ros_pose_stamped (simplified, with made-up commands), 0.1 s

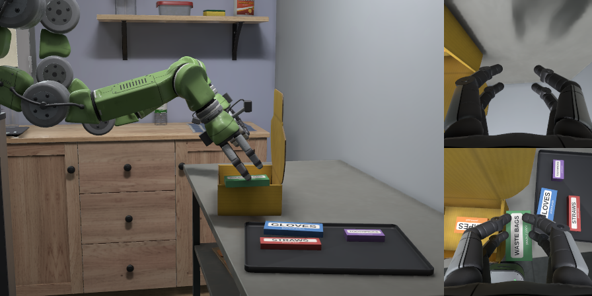R 587 -159 129, 59 1 -80, 3 -100 0, 16, tips 18 -18 144, 18 14 144, -18 27 147, -18 -26 147. L 598 256 135, 61 -9 -79, 14 99 0, 52, tips 18 34 147, 18 -34 147, -18 -34 147, -18 34 147. Base. Camera 450 -1423 402, 5 98 -18, 100 -5 0
right_pose: {position: {x: 0.5869, y: -0.1595, z: 0.1286}, orientation: {x: -0.950, y: -0.013, z: -0.312, w: 0.002}}
right_gripper: {position: 0.0162}
right_thumb: {thumb_x: 0.0184, thumb_y: -0.0177, thumb_z: 0.1441}
right_index: {index_x: 0.0184, index_y: 0.0145, index_z: 0.1438}
right_middle: {middle_x: -0.0184, middle_y: 0.0273, middle_z: 0.1467}
right_ring: {ring_x: -0.0184, ring_y: -0.0259, ring_z: 0.1468}
left_pose: {position: {x: 0.5981, y: 0.2559, z: 0.1351}, orientation: {x: 0.067, y: 0.943, z: -0.023, w: 0.324}}
left_gripper: {position: 0.0522}
left_thumb: {thumb_x: 0.0184, thumb_y: 0.0342, thumb_z: 0.1468}
left_index: {index_x: 0.0184, index_y: -0.0340, index_z: 0.1467}
left_middle: {middle_x: -0.0184, middle_y: -0.0340, middle_z: 0.1467}
left_ring: {ring_x: -0.0184, ring_y: 0.0341, ring_z: 0.1467}
base: {forward: 0.0000, left: 0.0000, turn_left: 0.000}

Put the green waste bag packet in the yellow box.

right_pose: {position: {x: 0.5934, y: -0.1016, z: 0.1274}, orientation: {x: -0.950, y: 0.000, z: -0.311, w: -0.002}}
right_thumb: {thumb_x: 0.0184, thumb_y: -0.0185, thumb_z: 0.1449}
right_index: {index_x: 0.0184, index_y: 0.0142, index_z: 0.1436}
right_middle: {middle_x: -0.0184, middle_y: 0.0149, middle_z: 0.1434}
right_ring: {ring_x: -0.0184, ring_y: -0.0136, ring_z: 0.1435}
left_pose: {position: {x: 0.5988, y: 0.2558, z: 0.1347}, orientation: {x: 0.067, y: 0.943, z: -0.023, w: 0.325}}
left_thumb: {thumb_x: 0.0184, thumb_y: 0.0341, thumb_z: 0.1467}
left_index: {index_x: 0.0184, index_y: -0.0339, index_z: 0.1469}
left_middle: {middle_x: -0.0184, middle_y: -0.0339, middle_z: 0.1469}
left_ring: {ring_x: -0.0184, ring_y: 0.0339, ring_z: 0.1469}
base: {forward: -0.0001, left: 0.0000, turn_left: 0.000}
